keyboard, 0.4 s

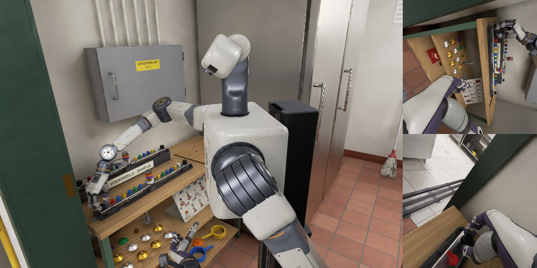R -448 613 856, 1 100 0, -39 0 -92, 19, tips 14 29 124, 24 63 125, 7 64 125, -10 40 59, -21 39 54. L -83 608 683, 23 -26 94, 67 -66 -34, 96, tips 15 12 123, 21 -106 124, 4 -106 125, -13 -107 122, -28 -104 102. Base. Camera 662, -2 34 94, 100 4 0

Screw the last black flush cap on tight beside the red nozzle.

R> e17 x15 thumb 1 0 0 ring 0 1 -2 little 0 1 -1
